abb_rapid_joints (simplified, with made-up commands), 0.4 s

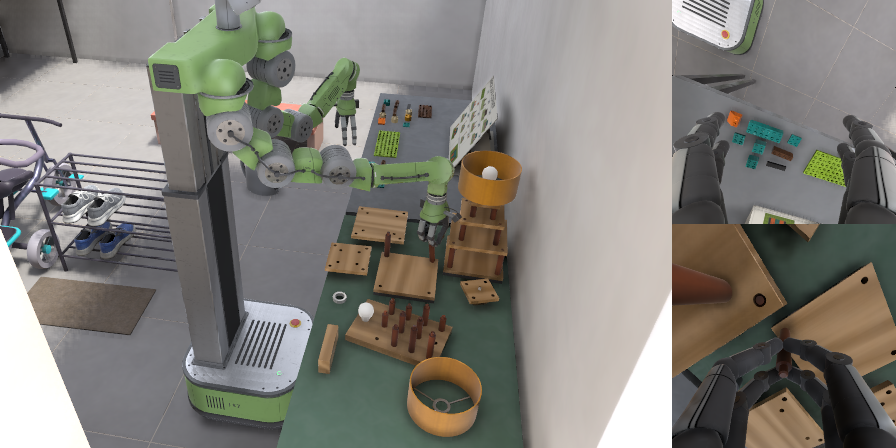R joints -22 40 28 20 146 105 -68, 629 19 107, 3 0 -100, -55 -84 -1, 0, tips 18 -8 145, 18 7 145, -18 8 145, -18 -7 145. L joints 62 -18 68 67 110 159 -20, 263 543 175, 0 0 -100, -37 93 0, 126, tips 18 74 147, 18 -74 147, -18 -74 147, -18 74 147. Torso joints 696. Base. Camera 578 -1464 1228, -14 79 -59, 98 18 1
T_ROB_R: MoveAbsJ [-21.8,39.9,28.3,20.2,146.0,105.2,-68.1], v10, fine, tool0;
T_ROB_R: g_MoveTo 0.0;
T_ROB_R: Set_thumb [18.4,-8.2,145.5];
T_ROB_R: Set_index [18.4,6.8,145.2];
T_ROB_R: Set_middle [-18.4,7.6,144.9];
T_ROB_R: Set_ring [-18.4,-7.2,144.8];
T_ROB_L: MoveAbsJ [62.2,-18.1,67.9,67.2,110.2,159.1,-19.9], v10, fine, tool0;
T_ROB_L: g_MoveTo 126.1;
T_ROB_L: Set_thumb [18.4,74.0,146.6];
T_ROB_L: Set_index [18.4,-74.1,146.5];
T_ROB_L: Set_middle [-18.4,-74.0,146.6];
T_ROB_L: Set_ring [-18.4,74.1,146.5];
Set_torso [696.0];
Set_base [0.0,0.0,0.0];

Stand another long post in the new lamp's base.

T_ROB_R: MoveAbsJ [-21.6,33.8,33.8,23.0,145.6,102.3,-80.3], v80, fine, tool0;
T_ROB_R: g_MoveTo 3.3;
T_ROB_R: Set_thumb [18.4,-9.4,146.6];
T_ROB_R: Set_index [18.4,9.8,146.3];
T_ROB_R: Set_middle [-18.4,9.6,146.0];
T_ROB_R: Set_ring [-18.4,-9.5,146.2];
Set_base [0.1,0.0,0.0];
